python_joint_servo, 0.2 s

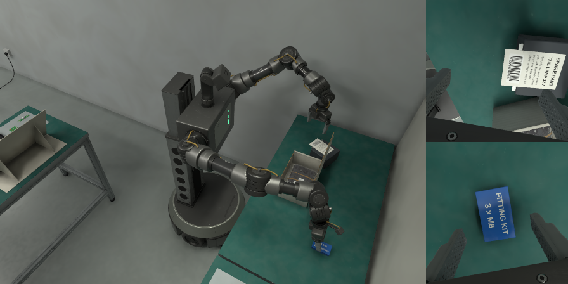R joints 102 19 -117 39 -70 19 -62, 745 -347 818, 26 -2 -97, -7 -100 0, 80. L joints 128 21 -130 83 -71 38 19, 589 261 931, 0 0 -100, 81 -59 0, 110. Torso joints 547. Base. Camera 598 -1112 2097, -30 63 -71, 92 40 -3
right.servo_j([1.780, 0.332, -2.039, 0.676, -1.222, 0.326, -1.088])
right.gripper.move(0.080)
left.servo_j([2.238, 0.370, -2.261, 1.441, -1.247, 0.663, 0.336])
left.gripper.move(0.110)
torso.move(0.547)
base.move(0.000, 0.000, 0.000)

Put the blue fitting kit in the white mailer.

right.servo_j([1.776, 0.316, -2.038, 0.657, -1.230, 0.310, -1.050])
